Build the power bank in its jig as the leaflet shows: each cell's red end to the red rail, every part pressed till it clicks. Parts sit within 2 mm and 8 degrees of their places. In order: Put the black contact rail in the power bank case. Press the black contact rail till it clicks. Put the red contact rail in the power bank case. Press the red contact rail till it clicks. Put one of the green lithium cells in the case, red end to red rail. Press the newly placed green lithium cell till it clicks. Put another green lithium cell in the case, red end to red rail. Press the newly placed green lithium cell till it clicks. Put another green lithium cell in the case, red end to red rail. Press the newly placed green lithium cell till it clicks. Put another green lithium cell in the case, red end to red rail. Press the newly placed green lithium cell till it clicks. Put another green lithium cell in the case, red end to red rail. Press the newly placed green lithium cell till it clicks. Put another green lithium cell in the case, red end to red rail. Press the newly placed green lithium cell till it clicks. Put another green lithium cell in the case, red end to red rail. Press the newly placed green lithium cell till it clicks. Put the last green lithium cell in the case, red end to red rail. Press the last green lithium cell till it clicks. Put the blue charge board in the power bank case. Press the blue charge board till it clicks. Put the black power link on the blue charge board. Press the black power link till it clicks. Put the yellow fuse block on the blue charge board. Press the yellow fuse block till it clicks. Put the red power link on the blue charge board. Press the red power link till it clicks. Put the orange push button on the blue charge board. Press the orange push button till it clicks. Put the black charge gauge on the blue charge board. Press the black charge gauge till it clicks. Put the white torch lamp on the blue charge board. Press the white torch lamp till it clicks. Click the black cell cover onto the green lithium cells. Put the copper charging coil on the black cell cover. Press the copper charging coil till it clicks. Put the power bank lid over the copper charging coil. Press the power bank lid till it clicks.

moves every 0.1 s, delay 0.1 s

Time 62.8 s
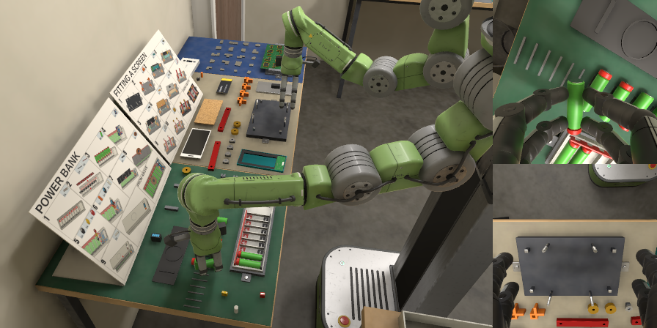C544 R539690537500600500486500401126t518426647i518574647m482574647r482426647e603652502 L480710381499600500461500592013t519515646i518486646m482486646r482514646e556639388

L518498510500452499500
L518499510501452500500
L518499510500452500500
L518499510500452499500
L518499510500452499500
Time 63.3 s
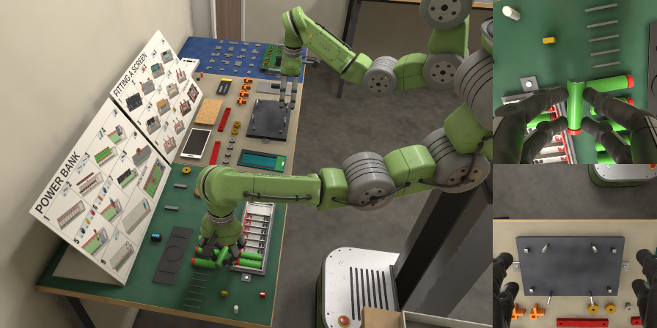C544 R539690537500600500486500401126t518426647i518574647m482574647r482426647e603652502 L489709386500600500404500527013t519515646i518486646m482486646r482514646e566647390

L518500510500452500500
L518500509500452500500
L518500510501452499500
L517500510501452499500
L518500509500452499500
